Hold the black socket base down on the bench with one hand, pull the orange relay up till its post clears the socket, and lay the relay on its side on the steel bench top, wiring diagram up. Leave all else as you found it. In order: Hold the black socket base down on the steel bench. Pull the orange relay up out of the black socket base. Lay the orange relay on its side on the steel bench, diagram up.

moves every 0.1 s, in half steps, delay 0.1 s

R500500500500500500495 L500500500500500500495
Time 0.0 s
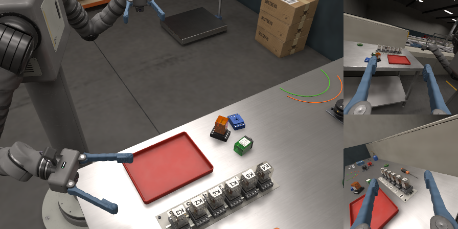C544 R469664364598512483483505402124e344695416 L471647531521507402402493479124e396698601

R511502510498496501500 L509504485503496501500
R527506527497488503486 L523508462506492504485
R547510543496476506500 L539514435512486508500
R559514555495468509491 L553516416518480512475e553500472
R568516566494460511500 L560520404521474513500e565498465
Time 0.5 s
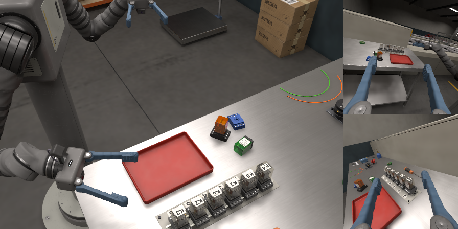C544 R475665370599515494493503400101e346694410 L477649522526513404404491473124e401698598

R576516574492458512490 L563522396522472515466e577494456
R579516577492456512500 L566522392523470514500e586490452
R580518578492456512491 L568522392523470514485e593484444
R580518578492456512500 L568522392523470514500e599476437
R578518579492456512490 L567522390523470514490e602468434
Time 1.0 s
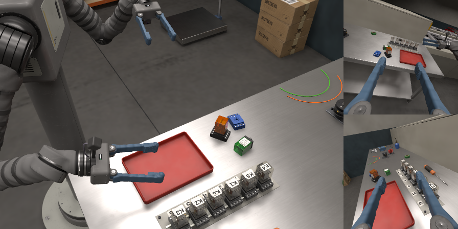C544 R492669386595523523524498403083e357689390 L490654500542532415413488453080e419696588

R577516576492458512500 L565522393522472515500e607452451
R573516571492462512500 L562520397521474513500e621418488
R568516566493464510491 L558520403521476513490e642366536
R566514565493464510500 L555520411521476513500e653318551
R564514561493464510494 L554522415518476512493e647296532
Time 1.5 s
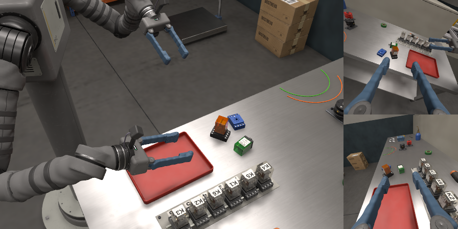C544 R507672401582532547550496414064e376682374 L503658477552548430424489436060e446676586

R566516565493464510500 L559524415519476514500e630300482
R568522571494462511500 L565528408521474513500e607324429
R570532574492460512500 L568536407522472515500e583360390
R566540571492458512500 L568548407524472516500e560384369
R556546567491456510500 L564558417524472516500e542398366
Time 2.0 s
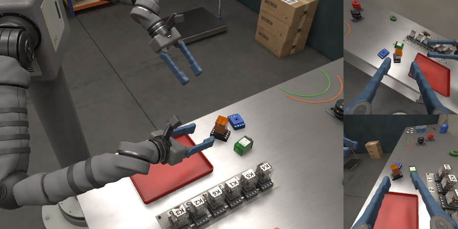C544 R521678416563541566573497432058e400674367 L516665458558563449439492421054e468642572

R546550561491458510500 L558566429524472516500e525408369
R536546552493462510500 L549564443521474513500e511426381
R531542545495468509500 L542558457516478511500e503446398
R523528532496478506500 L529540472511486506500e497466429
R512516519 L516522486
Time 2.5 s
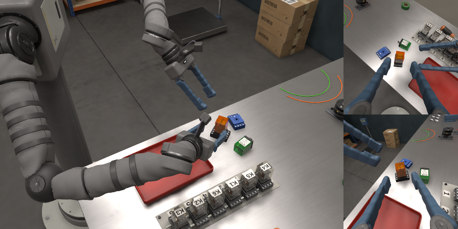C544 R529687427541548578589500454058e420670370 L526677446559574468453500412054e471627548

hold
hold
hold
R508516514 L511514495e499496492
R518532531 L522528490e498494481
R527548547 L531542486e497494473
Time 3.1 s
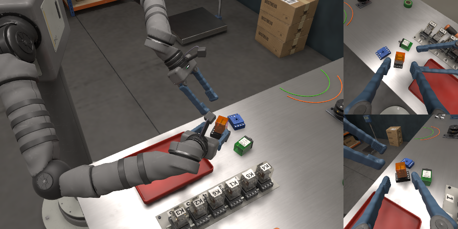C544 R530689428540549578589500455058e423671372 L528679445559575470454500411054e470626546

R530550553500500500486 L532546484e495500469
R529544551 L529546487498498501500e494512472
R525540548 L527544486
R521530539 L522542490
R516526532 L518538490
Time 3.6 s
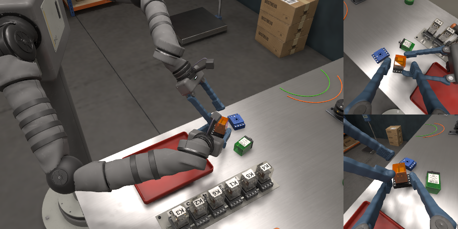C544 R536699439539548578589500455044e428676380 L534689442559575470455500411054e469629540

R511518519 L514532492
R505514511 L513526494500500500460
R501508502 L509516496500500500460
R500508500 L504508498500500500460
L502502499500500500460
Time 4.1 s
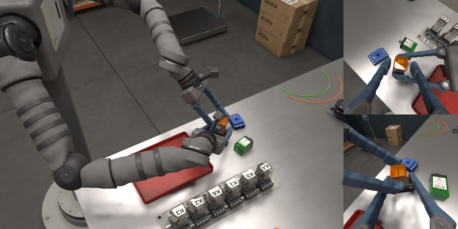C544 R538702442540548578589500455044e429677382 L537694441559575470455500411045e468632537

L500500500500500500465
hold
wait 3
R498520496 L499496498
R498532495 L499490498499500498500
R497542493498502501500 L498486501497500493500
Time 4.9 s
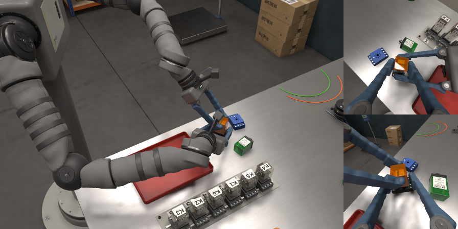C544 R538702442540548578589500455044e429677382 L537694441559575470455499411034e468632537

R497550493 L495482502494500487500e508486523
R497552493 L498480501498500495500e507470510
L503478497504500505500e503458488
L507478495509500516500
L507478495510500518500
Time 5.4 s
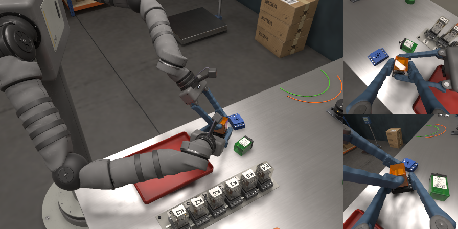C544 R538702442540545579589500455044e429678382 L537694441560574470455500411034e468629536

L503476497503500507500
L500476500494500492500
L496476502489500481500
L495474502488500477500
L499474498495500489500
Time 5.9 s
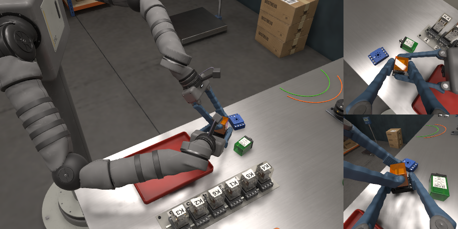C544 R538702442540545579589500455044e428678382 L537694441559575470455500411034e469629538

L503474497502500504500
L507476495507500516500
L508474494508500518500
L505474496502502505500
L499474498496500491500
